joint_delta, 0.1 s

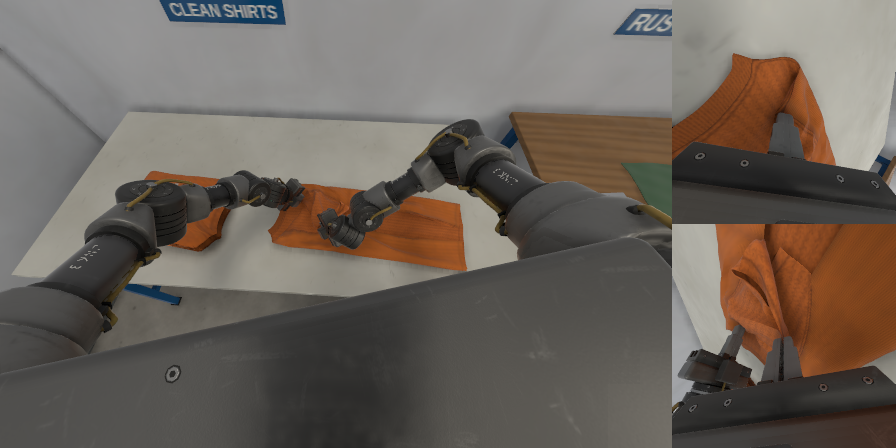R joints 67 15 -126 98 -15 -57 34, 493 -52 48, 58 23 -78, -73 -29 -63, 2. L joints 63 6 -112 52 -19 -11 -17, 646 12 20, 43 -38 -82, 35 -76 54, 0. Torso joints 889. Base. Head -12 62. Camera 113 -14 766, 46 -10 -88, -21 -98 0

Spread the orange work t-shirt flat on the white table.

R495476378513772424377501 L499498499494499503499500 B500500500
